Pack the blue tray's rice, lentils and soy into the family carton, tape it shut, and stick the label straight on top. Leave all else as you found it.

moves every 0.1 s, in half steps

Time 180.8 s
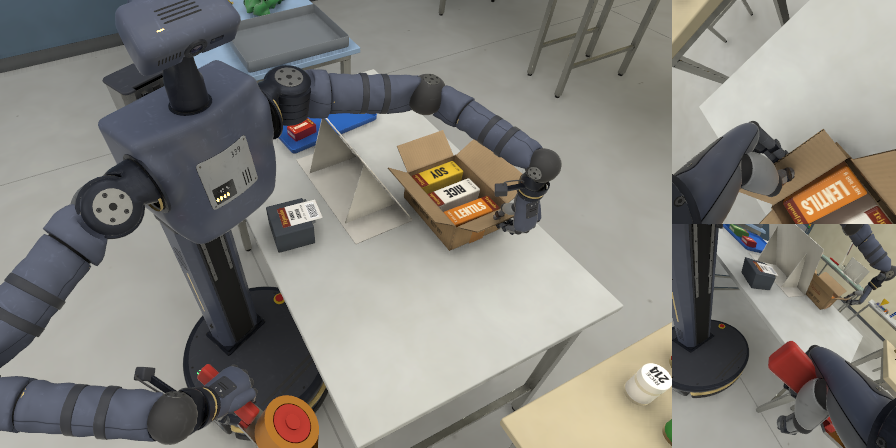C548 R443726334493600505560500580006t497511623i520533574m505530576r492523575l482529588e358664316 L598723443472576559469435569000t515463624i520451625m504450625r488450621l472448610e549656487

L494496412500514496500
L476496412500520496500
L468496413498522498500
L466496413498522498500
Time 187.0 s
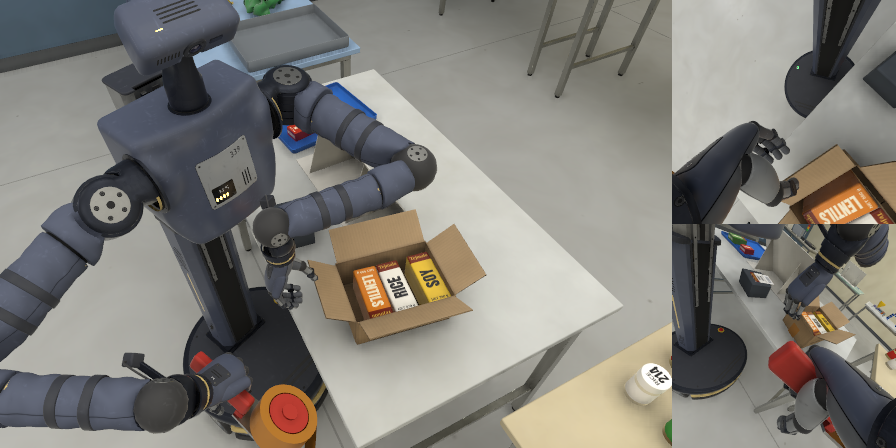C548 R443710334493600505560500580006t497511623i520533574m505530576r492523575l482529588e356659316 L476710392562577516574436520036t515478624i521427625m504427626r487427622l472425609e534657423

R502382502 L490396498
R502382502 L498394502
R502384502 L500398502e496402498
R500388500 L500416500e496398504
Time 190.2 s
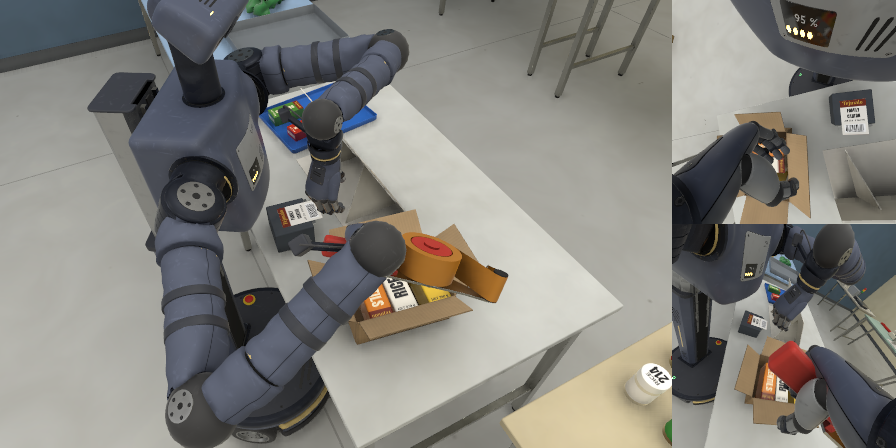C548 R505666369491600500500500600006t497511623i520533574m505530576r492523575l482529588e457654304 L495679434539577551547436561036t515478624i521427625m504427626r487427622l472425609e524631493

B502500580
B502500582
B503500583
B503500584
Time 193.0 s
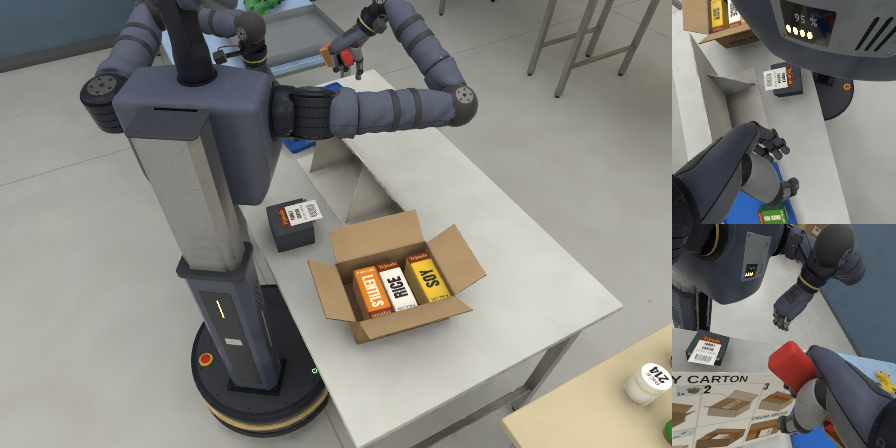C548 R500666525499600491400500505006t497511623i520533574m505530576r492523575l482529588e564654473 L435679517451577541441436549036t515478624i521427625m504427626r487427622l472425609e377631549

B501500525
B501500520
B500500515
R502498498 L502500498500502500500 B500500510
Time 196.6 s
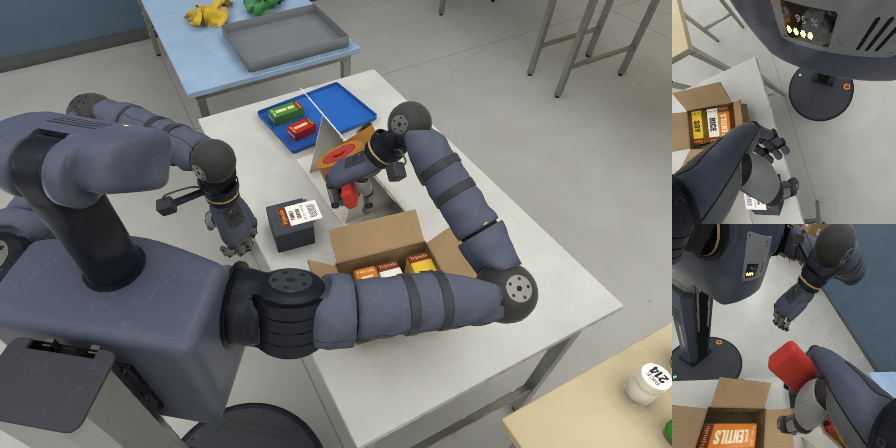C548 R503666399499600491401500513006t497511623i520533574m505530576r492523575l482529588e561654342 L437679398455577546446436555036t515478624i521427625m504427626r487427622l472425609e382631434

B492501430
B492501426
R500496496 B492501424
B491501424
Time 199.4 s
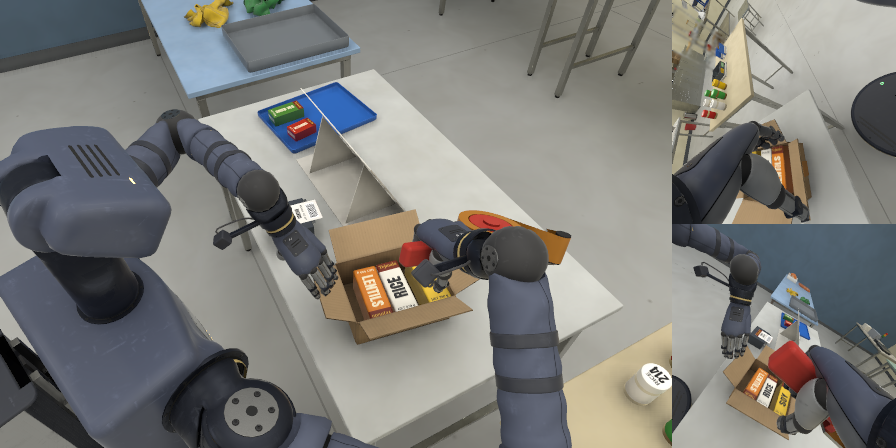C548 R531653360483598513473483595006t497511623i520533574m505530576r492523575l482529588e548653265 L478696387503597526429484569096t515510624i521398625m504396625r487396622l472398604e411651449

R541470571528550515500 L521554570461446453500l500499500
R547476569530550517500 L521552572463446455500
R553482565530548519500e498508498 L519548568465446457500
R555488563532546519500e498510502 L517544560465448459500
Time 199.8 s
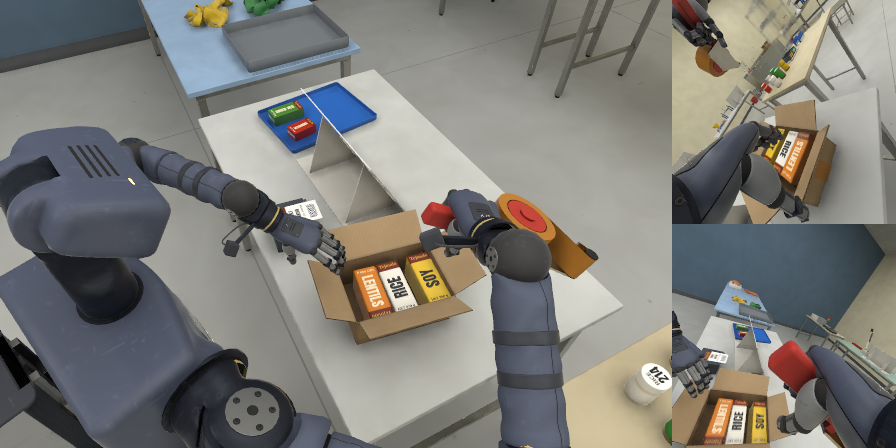C548 R541648376477589539513463592006t498511623i520533574m505530576r492523575l482529588e548655267 L483707401529596505409526533096t515510624i521396625m504395625r487396622l472399604e381669448

R559494563532544521500e498516502 L513536550471454465500
R561498561532544523500 L511528538477462472500
R563502559533542525500l503499498 L509518526484472480500
R563506559533542525500 L506512518490482488500
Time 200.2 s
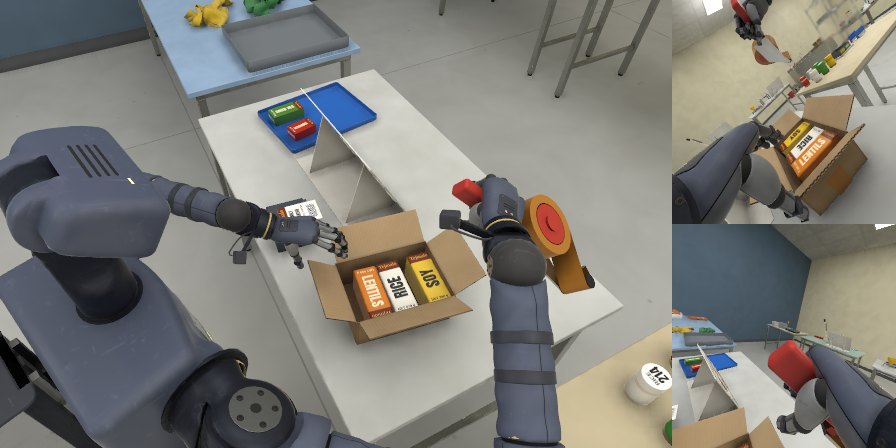C548 R555647391476571566549450571006t498511623i520534574m505530576r492522574l482528587e548660269 L486712409545589500411545504096t515510624i521396625m504395625r487396622l472399604e368681441

R563508559531542527500 L504506508496490494500
R563510557531540529500
R563512557531540529500
R563516557529540529500
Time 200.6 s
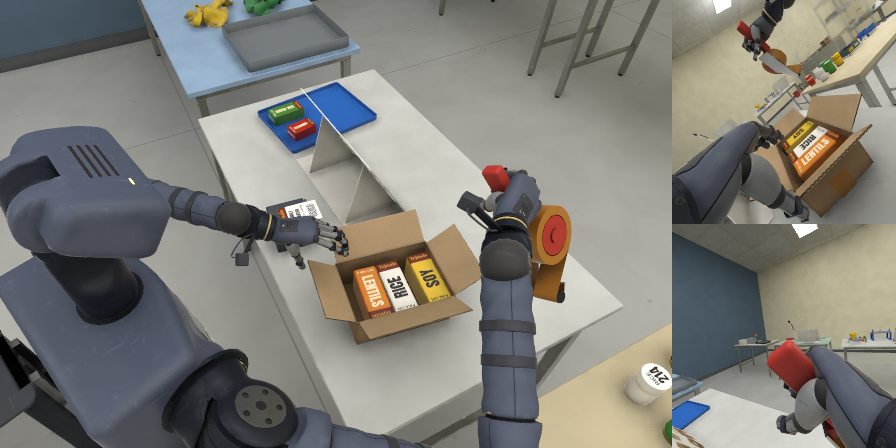C548 R569649405484548586578453541006t498511623i520534574m505530575r492522573l482528587e547671279 L486712409547588500412547501096t515510624i521396625m504395625r487396622l472399604e368683440

R563518557527540531500
R563518557527540533500e468572601
R561520557527542533500
R557520555525542532500
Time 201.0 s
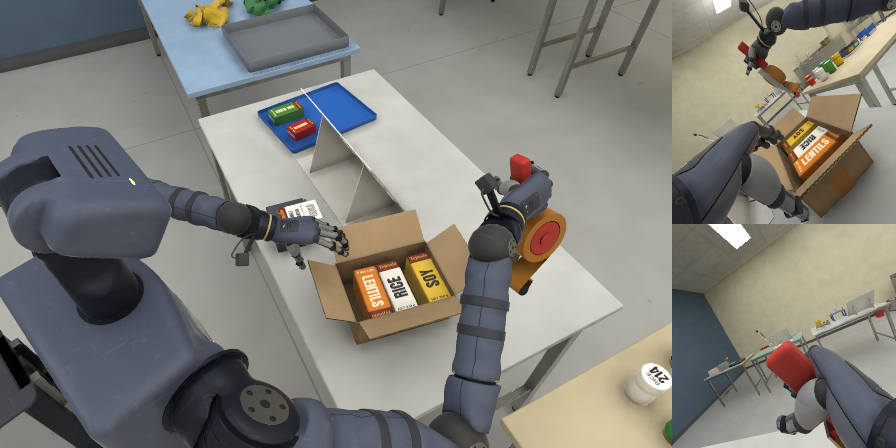C548 R583653418501527596596472507006t498511623i520534574m505530575r492522573l482528586e540687301 L486712409547588500412547501096t515510624i521396625m504395625r487396622l472399604e368684440

R551520549521538530500
R543518541519532528500
R529514531512524520500e469504569
R518510520506518512500r500500497
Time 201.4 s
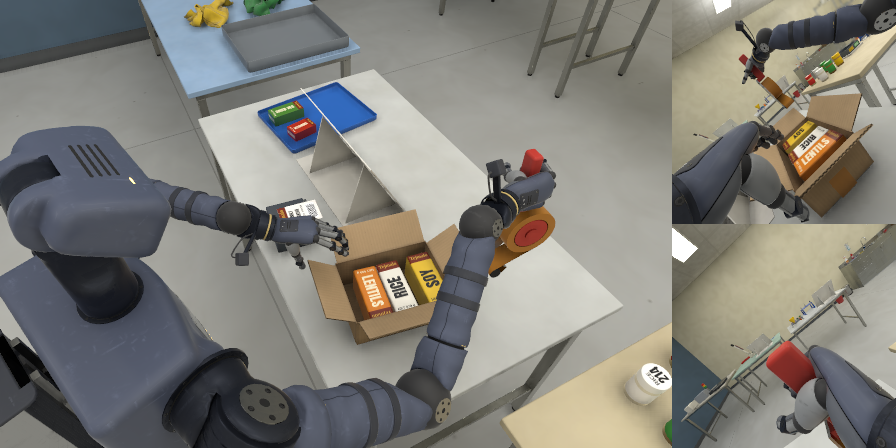C548 R592656426516516597598490485006t498511623i520534574m505530574r492522572l482527586e530693320 L486712409547588500412547501096t515510624i521396625m504395625r487396622l472399604e368684440

R510502508502510506500r500500496
Rr500500496
Rr500500496
R498498498496500500500
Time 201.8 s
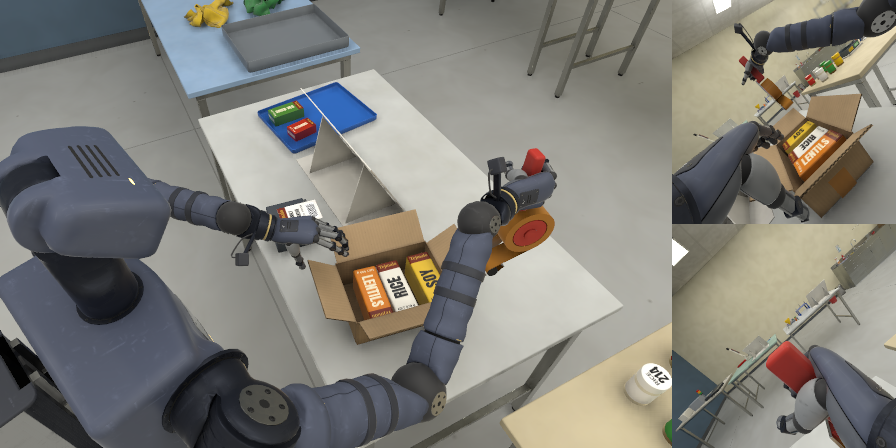C548 R593656427519515597598492482006t498511623i520534574m505531574r492522571l482527586e529693323 L486712409547588500412547501096t515510624i521396625m504395625r487396622l472399604e368683440

hold
R498496500496500500500
hold
hold
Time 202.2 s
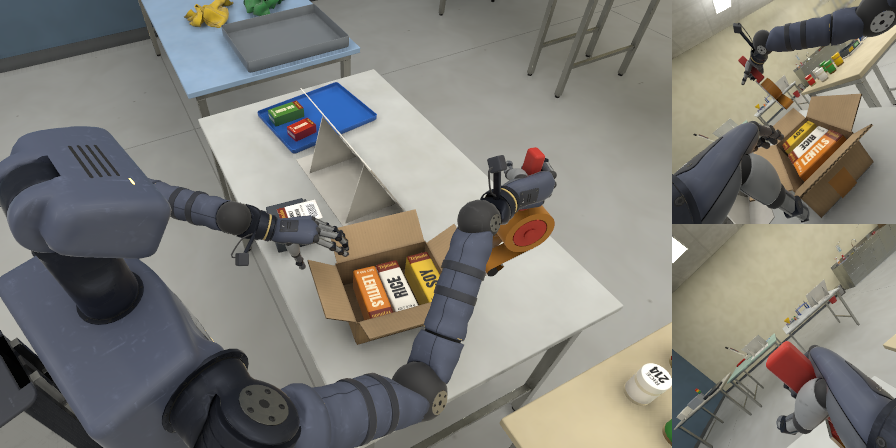C548 R593656427519516597598492482006t498511623i520534574m505531574r492522571l482527586e529693324 L486712409547588500412547501096t515510624i521396625m504395625r487396622l472399604e368683440

hold
hold
R500498496
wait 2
R498496498498500502500
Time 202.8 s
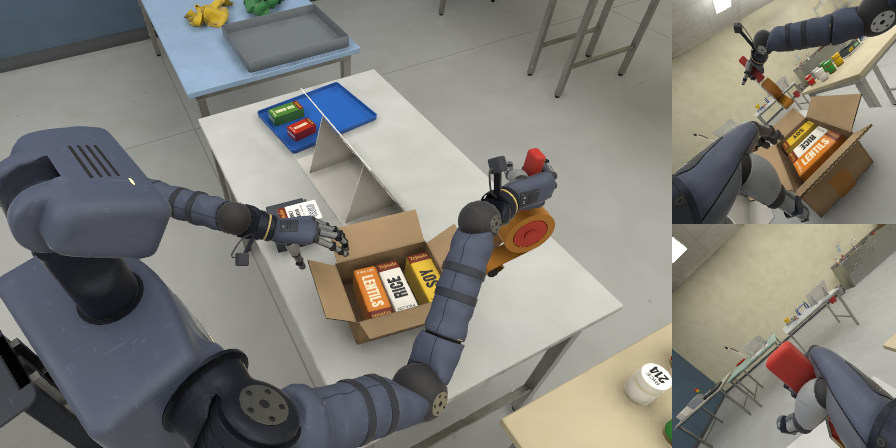C548 R593656427519516597598493482006t498511623i520534574m505531574r492522571l482527586e529693323 L486712409547588500412547501096t515510624i521396625m504395625r487396622l472399604e368683440

hold
hold
R496494502504496494500
R492494504512492490500
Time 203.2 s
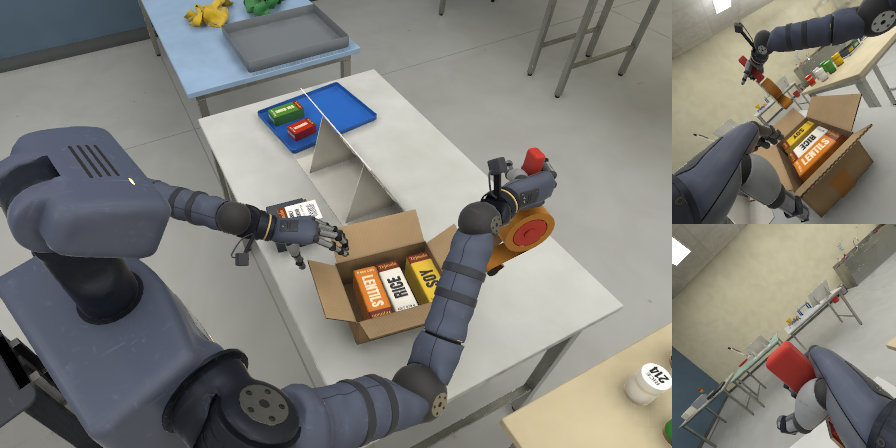C548 R593655427517513598598491484006t498511623i520534574m505531574r492522571l482527586e529693323 L486712409547588500412547501096t515510624i521396625m504395625r487396622l472399604e368683440

R492508506516488488500
R488520504516486486500 L500504500
R476534494510492492500 L500528500
R460534483504498498500 L506546502
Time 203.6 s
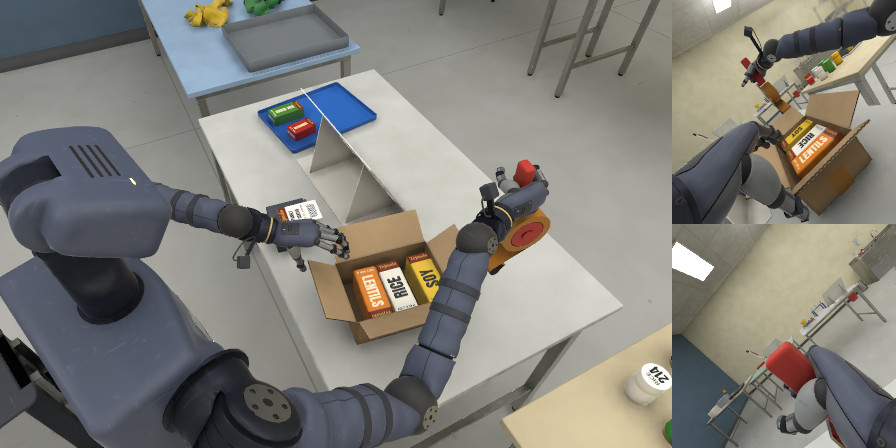C548 R589661427511502599598485490006t498511623i520534574m505531574r492522571l482527586e525699320 L487716409546589500411546501096t515510624i521396625m504395625r487396622l472399604e367685439

R444502479 L526524507
R434466479e486520486 L550484515
R426460480e486516488 L564458519500500504500
R422476478e478522486 L570452519500500510500
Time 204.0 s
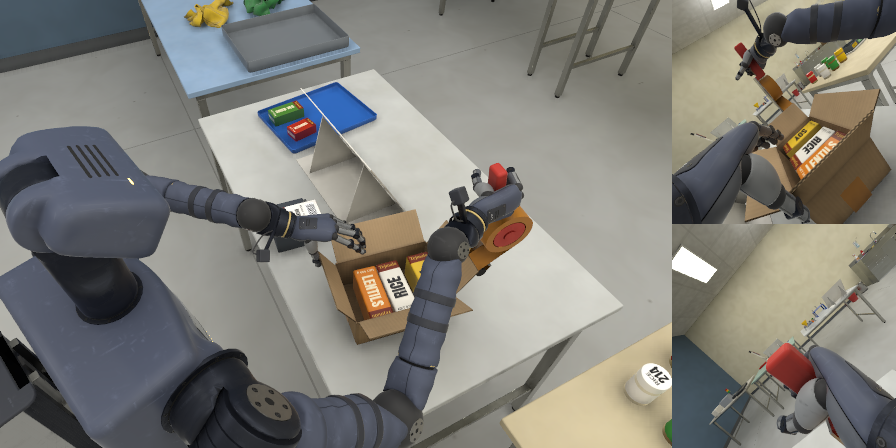C548 R574656422511502599598485490006t497511623i520534574m505531574r492522571l482527586e520706317 L498713413545590500410545501096t516512623i521396625m504395625r487396622l472399604e377685441

R419490476e470530487 L578466520500500518500
R419504476e462534485 L584488520500500524500
R424524478e467532473 L582514520501500528500
R432540481e473530461 L576536518501500532500t499496501
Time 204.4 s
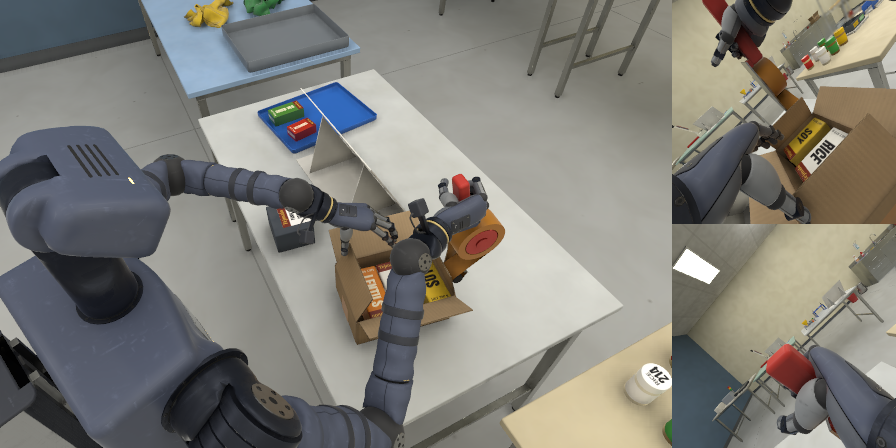C548 R557659417511502599598484490006t497511623i520534574m505531574r492523571l482527586e512713313 L515713418526597500403526501096t516514623i521396625m504395625r487396622l472399604e400678444

R450548485l503499498e469528467 L564554517501500534500t498495501
R468544491l503499497e468524477 L554564513501500532500t498493502
R482530498e480514486 L536560509501500526500
R494514502e494506496 L522552508500500520500t500492502r499492498
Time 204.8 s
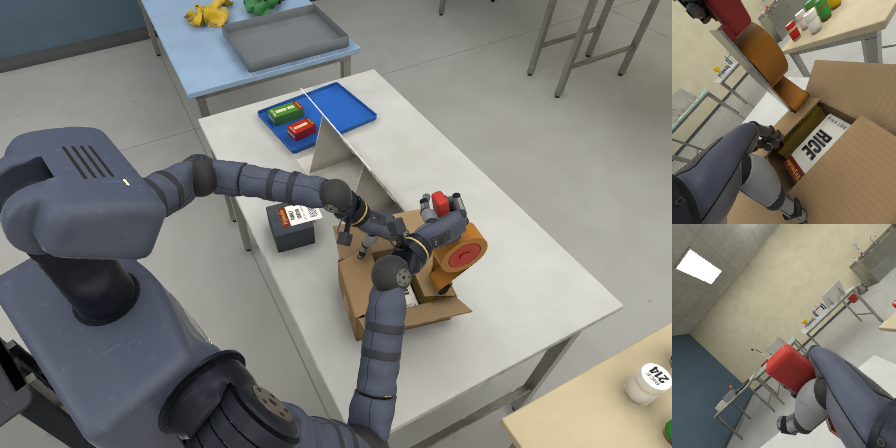C548 R550666415510501599598483490007t497511623i520534574m505531574r492522571l482527585e506717307 L524725420504600500400504501096t513511623i521396625m505401625r488398622l472399604e419675440

Re500502500 L516536506500500512500t502494502m499491500
L506518502m499497500
hold
Lr500501501
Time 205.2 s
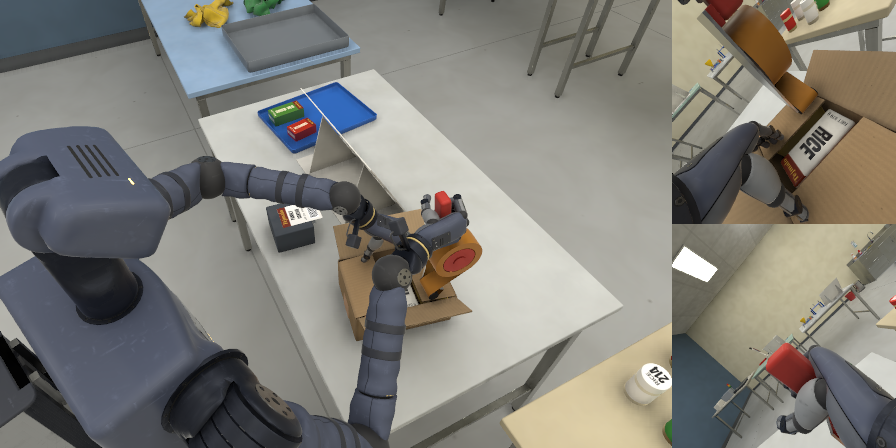C548 R551667415511502599598485490006t498511623i520534574m505531574r492522570l482526584e506718307 L525728420500600500400500501096t514510624i521396625m504394625r487394621l472398604e423675438

Lt501495501
hold
R504500502
R504500502 Lt502495501m500501501
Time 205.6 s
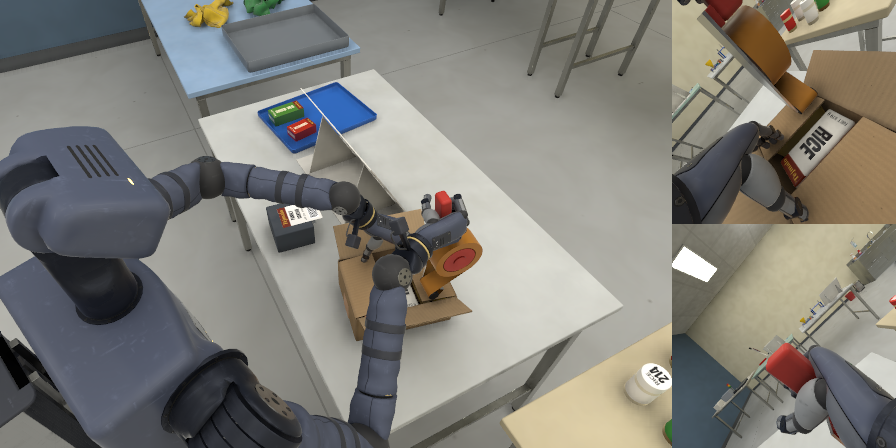C548 R551667416511502599598485490006t498511623i520534574m505531574r492522570l482526584e506718307 L525728420500600500400500501096t514510623i521396625m504394625r487395622l472398604e423675438

hold
Lt502496501m500502501
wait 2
R508476490498504500500 Lt501497500m500502500
R516454478498510504500 L498504500m500503500
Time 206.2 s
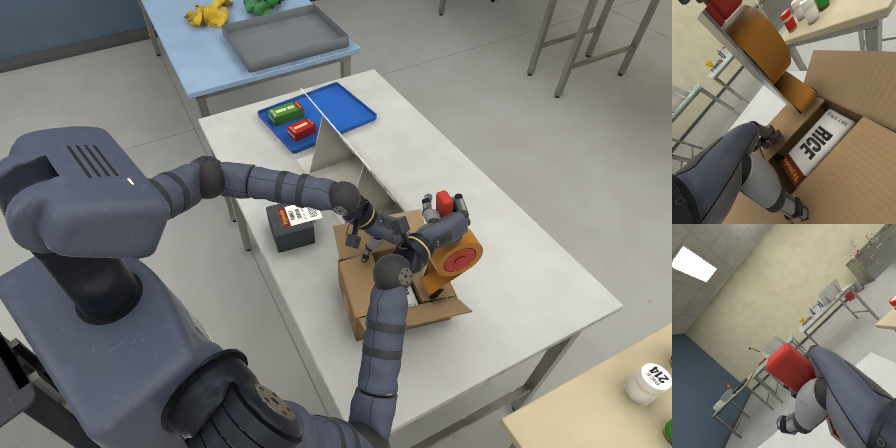C548 R552665415512502599598486489006t498511623i520534574m505531574r492522570l482526584e507717308 L525728420500600500400500501096t515510623i521396625m504395625r487395622l472398604e423675438

R521440458500512506500e528484505
R525440439498510506500e536484489
R528456419498506504500e535488459 Lm499503501
R528476405e531494427 Lt501497501
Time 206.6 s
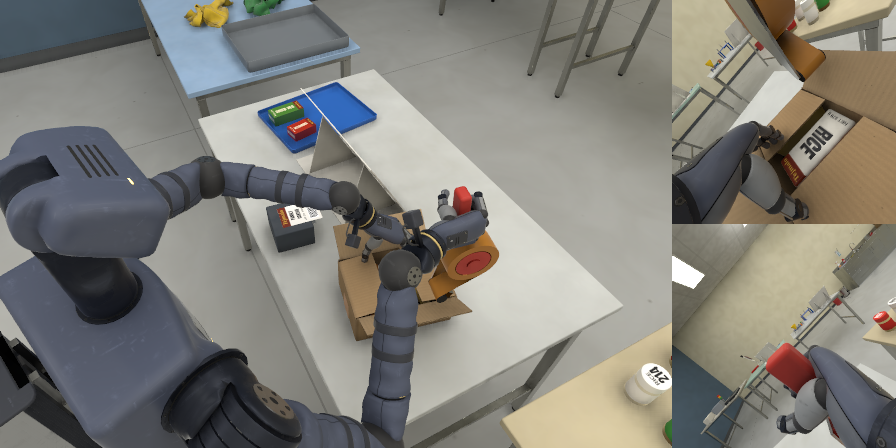C548 R558654402519502598598490482006t498511623i520534574m505531574r492522570l482526584e513714305 L525728420500600500400500501096t516508623i521396625m504395625r487395622l472398604e423675438

R528486401e526494409
R524492405e520492406
R517522428e494502412
R509548456e473514431 Lm500502500
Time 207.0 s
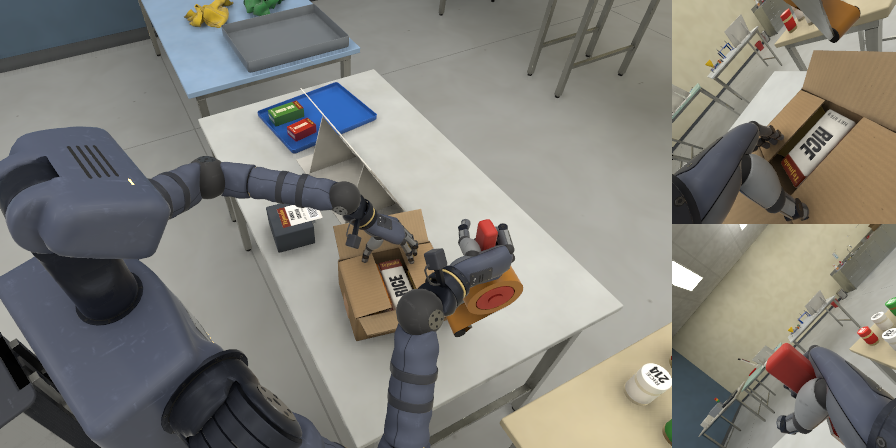C548 R563654382519502598598490482006t498511623i520534574m505531574r492522570l482526584e515714285 L526728420500600500400500501096t515509623i521396625m503396626r487395622l472398604e423675438

R500538504e476516486 Lt501497500
R491512544e491510542
R483484568e506502574
R481468572e512492586 Lt501497501
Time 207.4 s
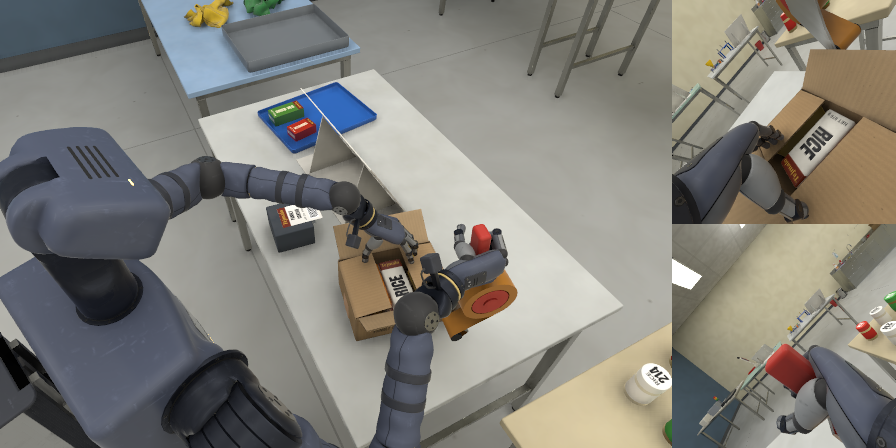C548 R562658388519503598598490482006t498511623i520534575m505531574r492522570l482526584e512716290 L525728420500600500400500501096t516508623i521396625m504396625r487395622l472398604e423675439

R482472576t500502500e504492588
R480486580t498505500e492496584 Lt500497501
R480508580t497507499e477502570 Lm501502500
R482528574t496507499e481502546
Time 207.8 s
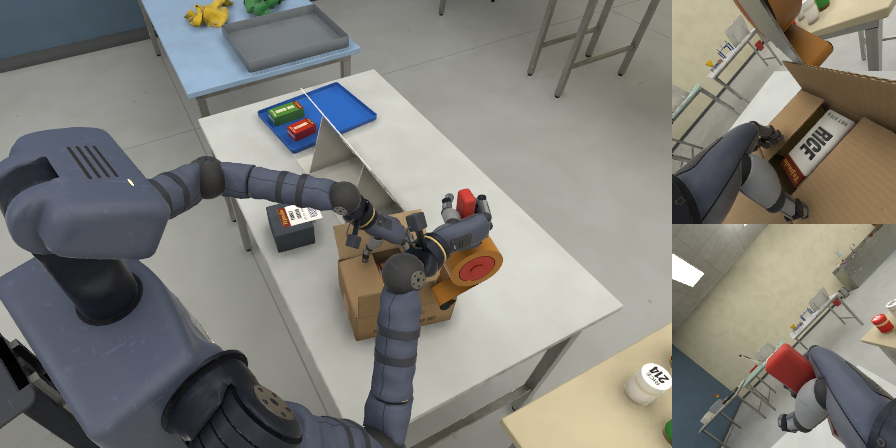C548 R558656405518504598598489482003t496515623i520534575m505531574r492522570l482526584e512714307 L525728420500600500400500501096t516508623i521396625m504396625r487395622l472398604e423675438

R483540562t498505499e488502522
R487546548e494502508 Lm500502501
R491546538e494504500
R493542530e482512500
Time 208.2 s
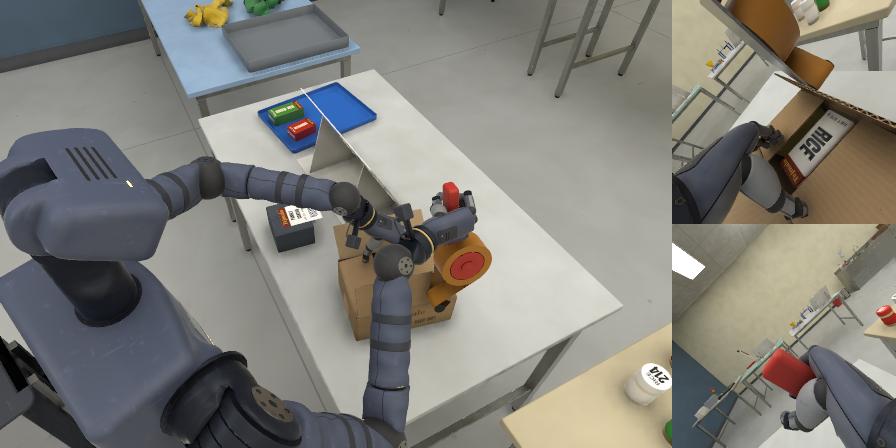C548 R555665414519509598598487483000t495518622i519534579m504531576r492522571l482526584e514713309 L525727420500600500400500501095t515507624i521396625m504396625r487395622l472398604e423675438

R494526522514502504500e472516505
Re470516509 Lm501500500
Rt498504499
Rt497506499 Lt500499500
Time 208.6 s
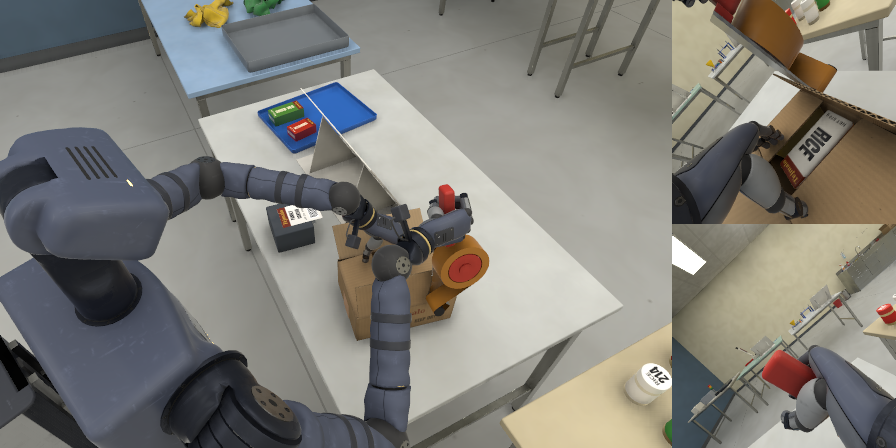C548 R554668416518511598598486483000t494519622i519534579m504531577r491522571l482526584e514713308 L525728420500600500400500501095t515507624i521396625m504397625r487395622l472398604e423675439

Rt497507498
Rt498505499 Lm501500500
Rt500503500
Rt501500500 Lm501499500
L498504502500500500500
Lt501499500
Lt501499501m500499500
hold
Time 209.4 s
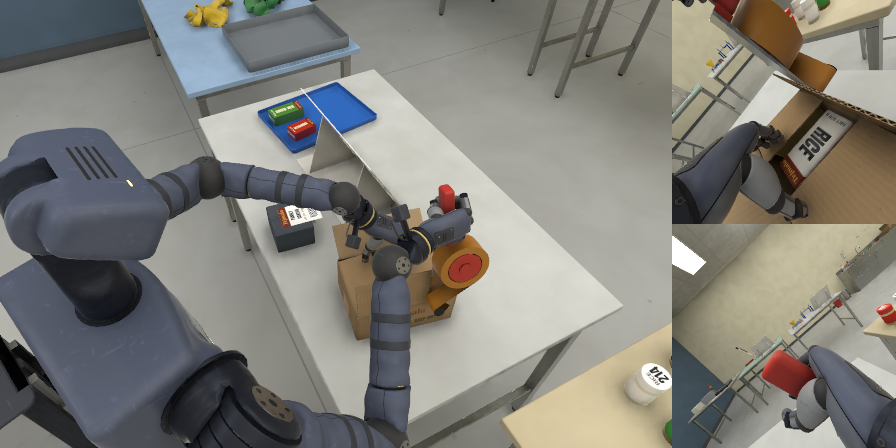C548 R554668416518511598598486483000t494522621i519534579m504531577r491522571l482526584e514713308 L525728420500600500400500501096t515507623i521396625m505396625r487395622l472398604e423675439

hold
Lt501499500
hold
hold
Lm499499501
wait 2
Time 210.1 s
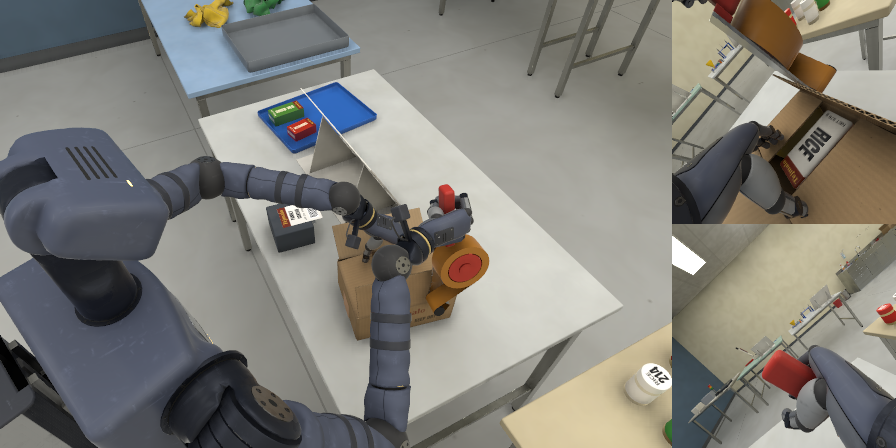C548 R554668416518511598598486483000t494522621i519534579m504531577r491522571l482526584e514713308 L525727420500600500400500501096t516507624i521396625m504395626r487395622l472398604e423675438

hold
hold
Lm500500499
hold
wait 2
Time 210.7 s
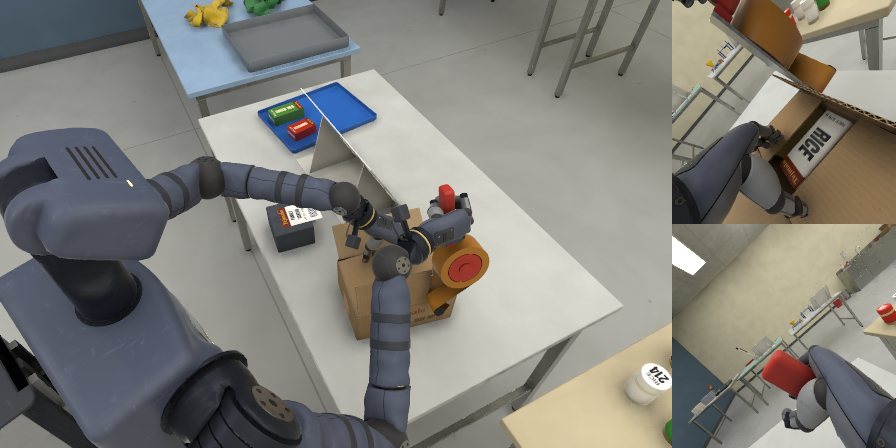C548 R555668416518511598598486483000t494522621i519534579m504531577r491522571l482526584e514713308 L525728420500600500400500501096t516507624i521396625m504395625r487395622l472398604e423675439

R500482506
R500462504
R500448502
R500452502e496496522 Lm501501501
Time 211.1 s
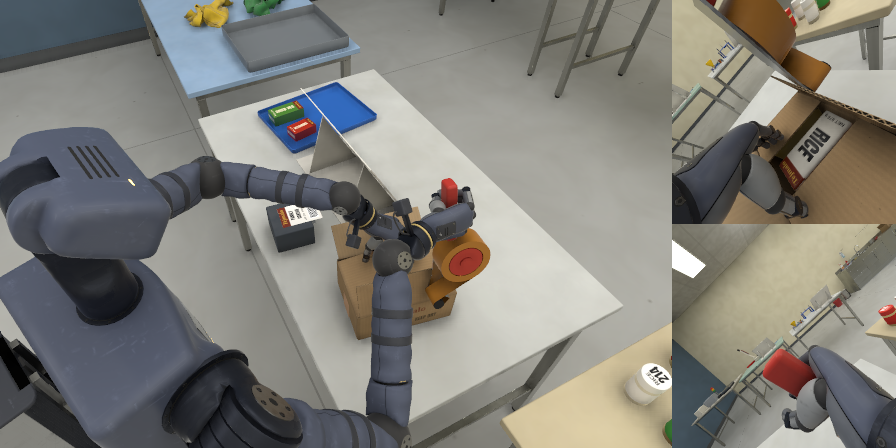C548 R555662416518508598598487483000t494522621i519534578m505531576r491522571l482526584e515712311 L525728420500600500400500501096t516507624i521396625m504395625r487395622l472398604e423675439

R498468502e494498516
Re490504508
hold
hold
Lm501501500
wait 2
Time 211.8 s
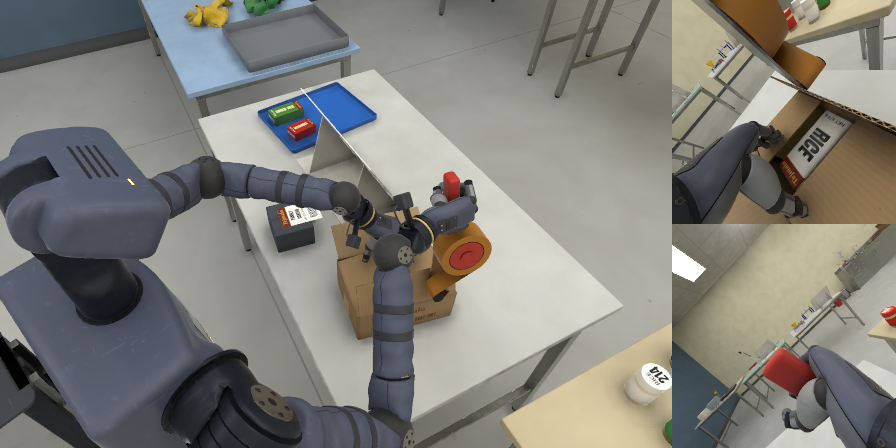C548 R555658416519506598598488482000t494522621i519534578m505531576r491522571l482526584e516710312 L525728420500600500400500501096t516507624i521396625m504395625r487395622l472398604e423675439

hold
L498504498
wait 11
Lt500499500
hold
hold
Lm500501501
hold
hold
hold
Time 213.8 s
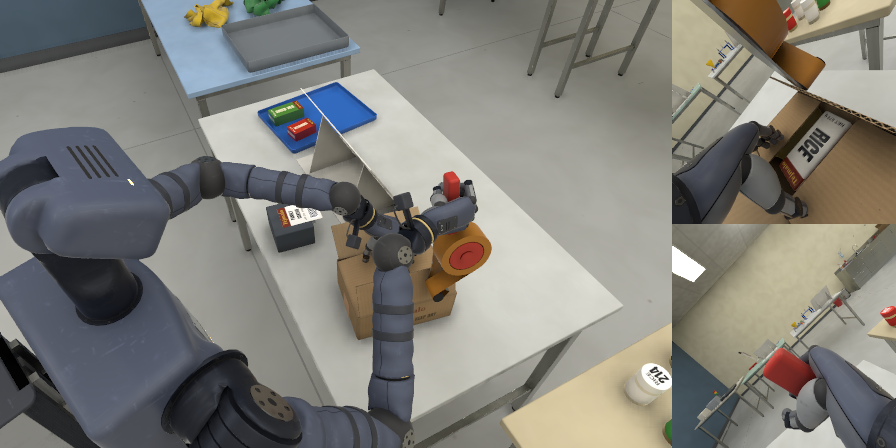C548 R555658416519506598598488482000t494522621i519534578m505531576r491522571l482526584e516710312 L526728420500600500400500501096t515507624i521396625m504396626r487395622l472398604e423675438

hold
Lm501501500
hold
hold
hold
hold
hold
Lt501500500
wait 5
Lm500500499
hold
hold
hold
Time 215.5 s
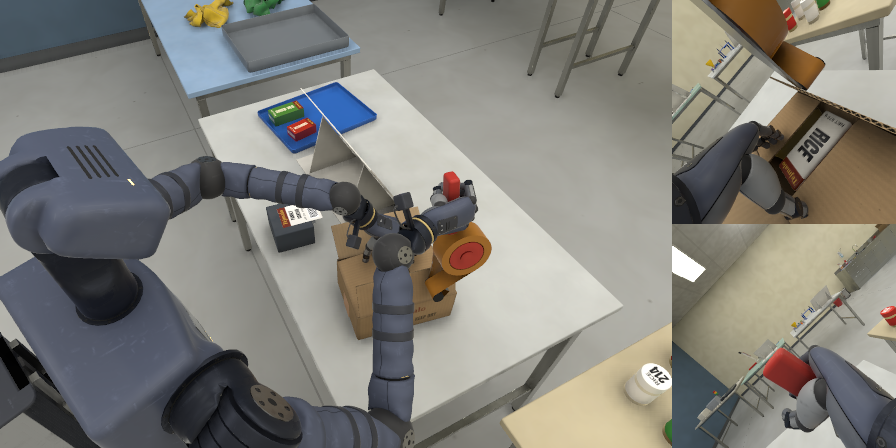C548 R555658416519506598598488482000t494522621i519534578m505531576r491522571l482526584e516710312 L526728420500600500400500501096t515507623i521396625m504396625r487395622l472398604e423675438

Lm501501501
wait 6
Lm500500501
hold
hold
R502496490
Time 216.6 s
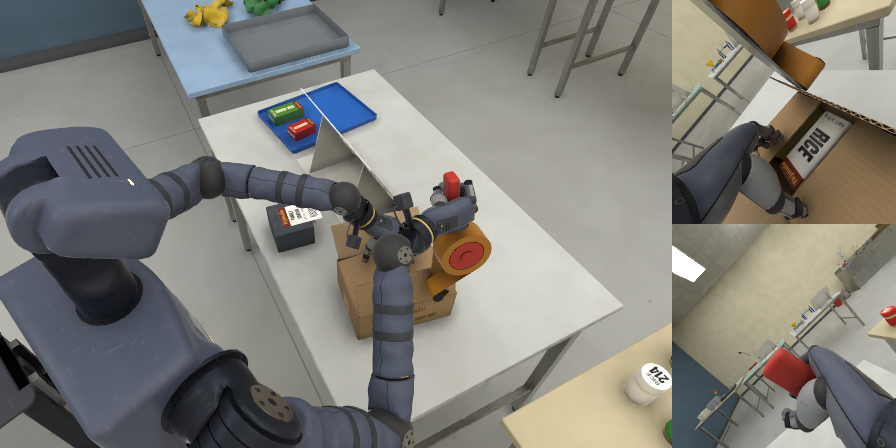C548 R555658416519506598598488482000t494522621i519534578m505531576r491522571l482526584e516710312 L526728420500600500400500501096t515507623i521396625m504396626r487395622l472398604e423675438

R506496476
R509498470 L498508500
R509498472 L498512500
R506498484 L496514500
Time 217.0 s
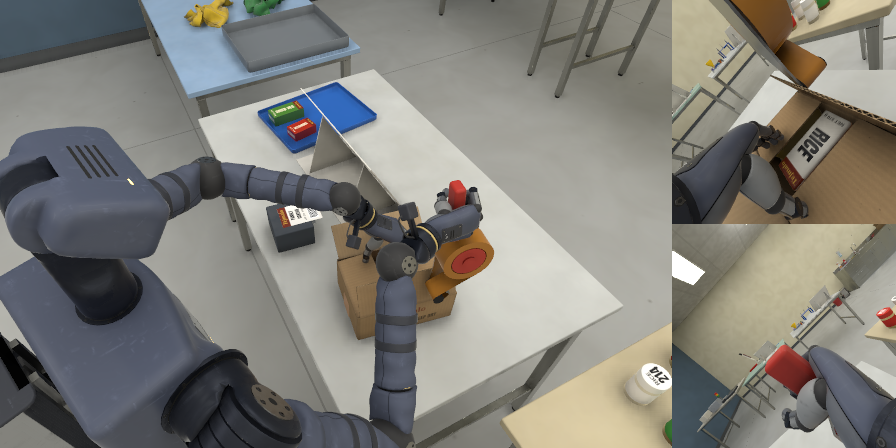C548 R556658410519504598598489482000t494522621i520535576m505531575r492522571l482526584e516712307 L526728420500600500400500501096t516507623i521396625m504396626r487395622l472398604e423675438

R502498494 L496514500m500500499
L496512500
hold
hold
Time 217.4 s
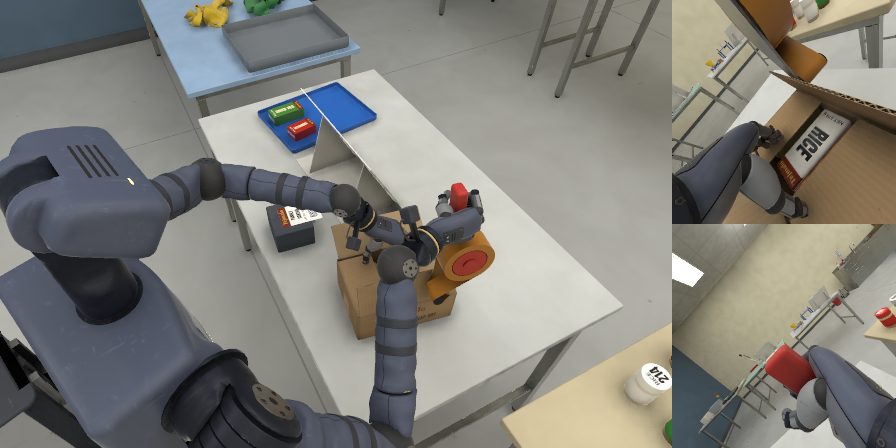C548 R557658409519503598598489481000t494522621i520535576m505531575r492522571l482526584e516712307 L526729420500600500400500501096t516507623i521396625m504396625r487395622l472398604e423676438

Lm500499500
hold
Lm500499501
hold
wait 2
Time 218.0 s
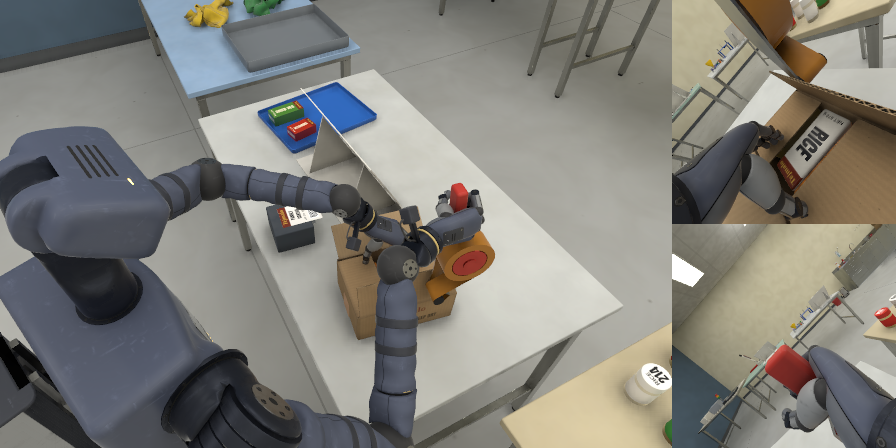C548 R557658409519503598598489481000t494522621i520535576m505531575r492522571l482526584e516712306 L526730420500600500400500501096t516507623i521396625m504396626r487395622l472398604e423676438

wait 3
Lt502500500
hold
hold
L498506500m499499499
hold
Lt502499500
hold
hold
Lt502499500
hold
Lm500499501
Lt502499501
hold
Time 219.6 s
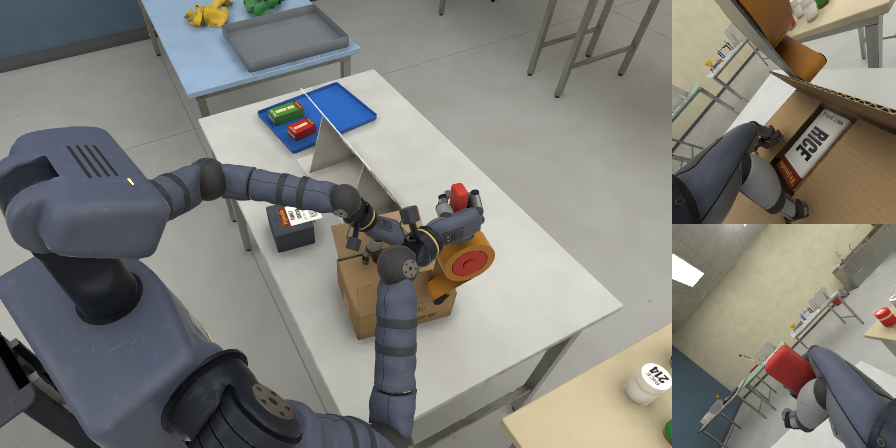C548 R557658409519503598598489481000t494522621i520535576m505531575r492522571l482526584e516712306 L526730420500600500400500501096t516507623i521396625m504396625r487395622l472398604e423676438

hold
Lt502499500
hold
hold
Lm501498500
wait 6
Lm500499499
hold
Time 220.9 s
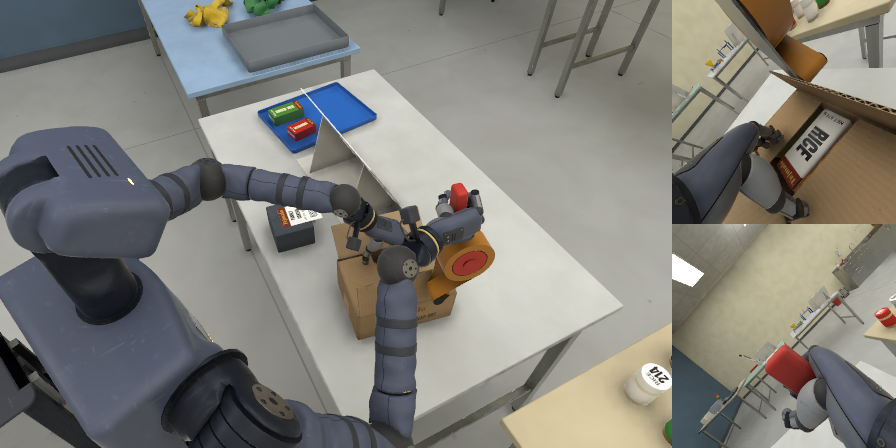C548 R557658409519503598598489481000t494522621i520535576m505531575r492522571l482526584e516712306 L526730420500600500400500501096t517507623i521396625m504395625r487395622l472398604e423676438

hold
hold
R498488502506496500500
R496484506512494498500
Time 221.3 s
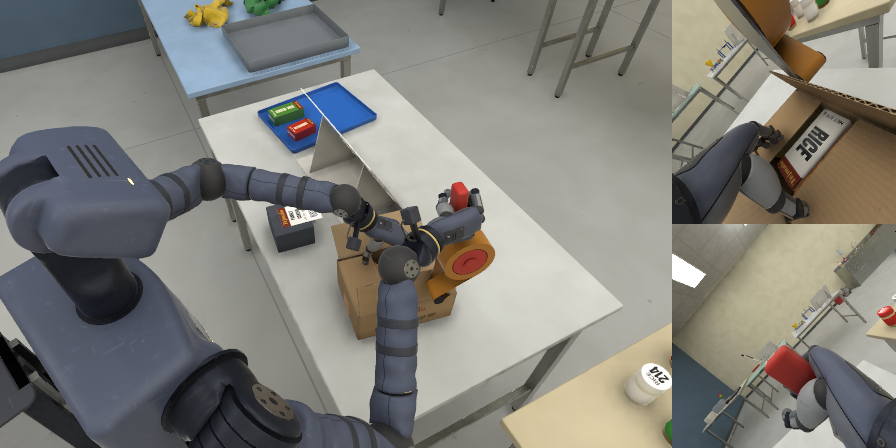C548 R556656409517501599598489483000t494522621i520535576m505531575r492522571l482526584e516712306 L526730420500600500400500501096t517507623i521396625m504395625r487395622l472398604e423676438

R492500520510494498500e490506506 Lm499499501
R489522538508496498500e478512516 Lm499500501
R489534542e468516523
R489540538e464518519
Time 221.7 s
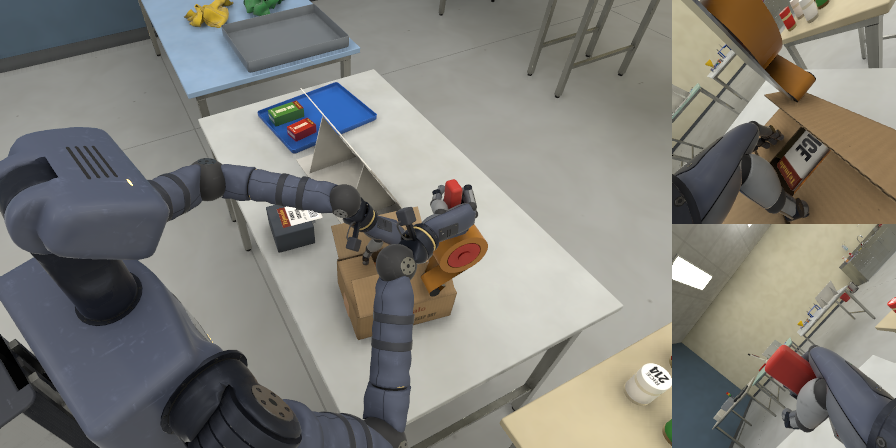C548 R554661416515498599598488485000t494522621i520535576m505531575r492522571l482526584e513713309 L526730420500600500400500501096t517507623i521396625m504395625r487395622l472398604e423676438

R493538528e468516511
R496532520e482510502 Lt501499500
R498522510e490506498
Re492506500 Lm501500500
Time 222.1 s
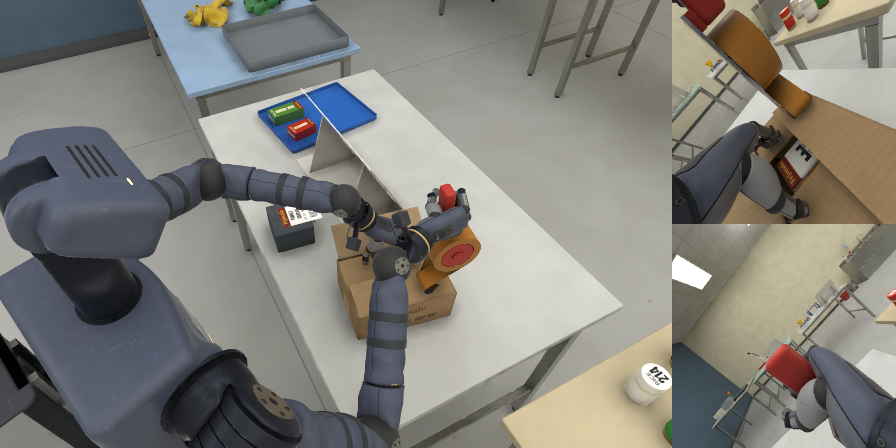C548 R553666419515497599598489485000t494522621i520535576m505531575r492522571l482526584e511714310 L526730420500600500400500501096t517507623i521396625m504395625r487395622l472398604e423676438

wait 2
Lm500501500
Lt500499500
hold
R500500502
hold
Lt499498501
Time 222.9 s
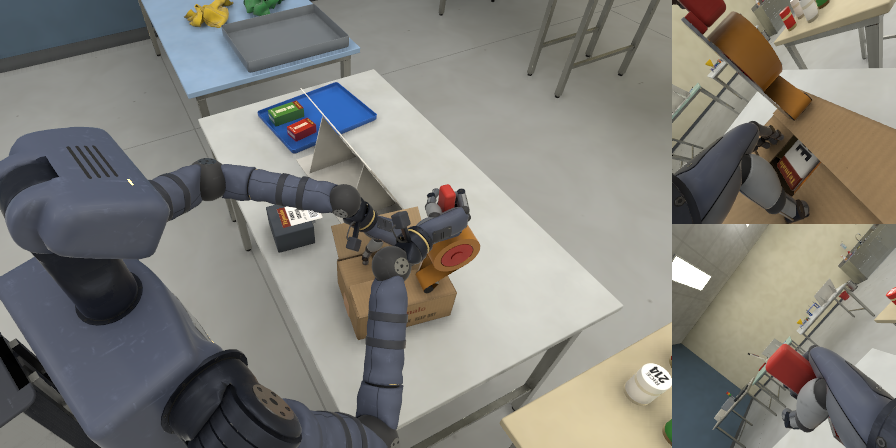C548 R553666419515497599598489485000t494522621i520535576m505531575r492522571l482526584e510715310 L526730420500600500400500501096t517507623i521396625m504395625r487395622l472398604e423676438

hold
hold
hold
Lm500502501
hold
hold
hold
Lt499498500m501502500
hold
hold
hold
Lt498498500
hold
Lm500501500
hold
hold
hold
Lm500501501
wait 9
Lm500500499
